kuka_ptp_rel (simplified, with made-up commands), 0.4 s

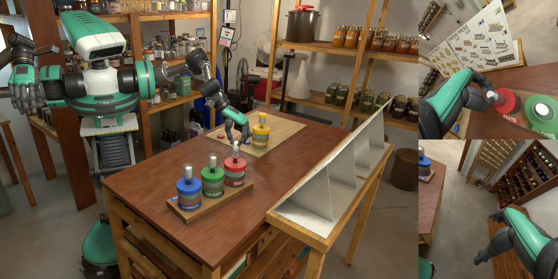R joints 98 64 -47 128 -94 108 -122, 376 -211 357, 0 0 -100, 100 0 0, 96, tips 15 -12 123, 21 106 124, 4 106 125, -13 107 122, -28 104 102. L joints -47 130 44 75 80 -75 81, 594 463 214, -1 0 -100, -50 -87 0, 13, tips 15 -33 124, 24 -59 126, 6 -62 125, -10 -43 56, -22 -42 51. Torso joints 286. Base. Camera 1440 76 686, -85 28 -45, 31 95 0

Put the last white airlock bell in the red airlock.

L: PTP_REL {A1 -0.55, A2 -0.36, A3 -0.11, A4 0.14, A5 -0.03, A6 0.85, A7 0.31}
L: GRIP(0.0)
